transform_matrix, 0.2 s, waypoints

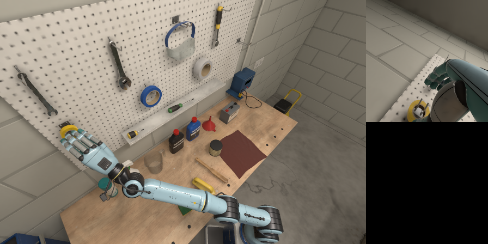R 378 910 588, 52 85 -3, -12 11 99, 80, tips 18 7 148, 25 105 150, 5 104 150, -15 105 145, -33 107 130. Camera 70 495 1140, 64 3 -77, 6 -100 1
matrix: -0.846 -0.119 0.520 0.378 0.510 0.107 0.854 0.910 -0.158 0.987 -0.030 0.588; gripper: 0.080; thumb: 0.018 0.007 0.148; index: 0.025 0.105 0.150; middle: 0.005 0.104 0.150; ring: -0.015 0.105 0.145; little: -0.033 0.107 0.130

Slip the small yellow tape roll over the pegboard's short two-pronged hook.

matrix: -0.846 -0.119 0.520 0.346 0.508 0.117 0.854 0.878 -0.163 0.986 -0.038 0.586; middle: 0.005 0.105 0.150
